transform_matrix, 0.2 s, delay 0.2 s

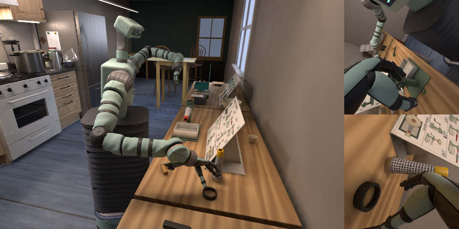R 423 -596 72, 46 -53 -71, 75 66 0, 80, tips 13 -7 104, 20 85 106, 5 86 105. L 405 237 271, 22 -9 -97, 39 92 0, 45, tips 13 -10 104, 20 -68 106, 6 -68 105. Base. Camera 186 -1186 598, 11 92 -37, 99 -11 2
right matrix: -0.469 0.752 0.463 0.423 0.536 0.659 -0.528 -0.596 -0.702 0.000 -0.712 0.072; gripper: 0.080; thumb: 0.013 -0.007 0.104; index: 0.020 0.085 0.106; middle: 0.005 0.086 0.105
left matrix: -0.896 0.388 0.216 0.405 0.378 0.922 -0.088 0.237 -0.233 0.003 -0.973 0.271; gripper: 0.045; thumb: 0.013 -0.010 0.104; index: 0.020 -0.068 0.106; middle: 0.006 -0.068 0.105
base: 0.000 0.000 0.000

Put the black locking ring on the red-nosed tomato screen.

right matrix: -0.467 0.754 0.463 0.423 0.538 0.657 -0.528 -0.594 -0.702 0.003 -0.712 0.068; thumb: 0.013 -0.007 0.105; index: 0.020 0.086 0.106
left matrix: -0.896 0.388 0.215 0.404 0.378 0.921 -0.089 0.238 -0.233 0.001 -0.973 0.272; thumb: 0.012 -0.010 0.104; index: 0.020 -0.068 0.105
